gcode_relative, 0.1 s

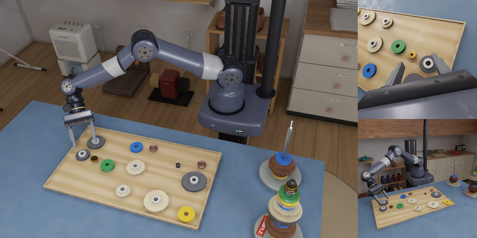R 485 -464 75, 56 42 -71, 59 -80 0, 68. Base. Camera 1192 248 1017, -67 -29 -68, -34 94 -6

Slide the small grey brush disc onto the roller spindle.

G91 G1 X1.2 Y-7.2 Z-1.2 A-0.2 B0.1 C-0.5 S68.0
